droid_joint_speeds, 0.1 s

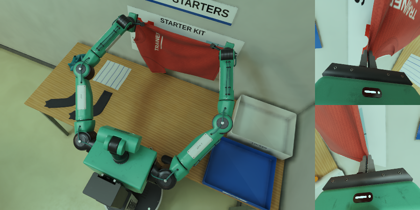R joints 118 27 -99 46 87 -58 -68, 902 -308 1376, 82 2 -57, 57 0 82, 3. L joints 118 28 -98 48 85 -58 -67, 899 311 1374, 82 0 -57, -57 1 -82, 4. Torso joints 634. Base. Camera -118 -246 2303, 45 17 -88, 40 -92 3

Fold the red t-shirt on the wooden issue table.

[0.00, 0.00, 0.00, 0.00, 0.00, 0.00, 0.00, 0.97, 0.00, 0.00, 0.00, 0.00, 0.00, 0.00, 0.00, 0.97, 0.000, 0.000, 0.000, 0.00]
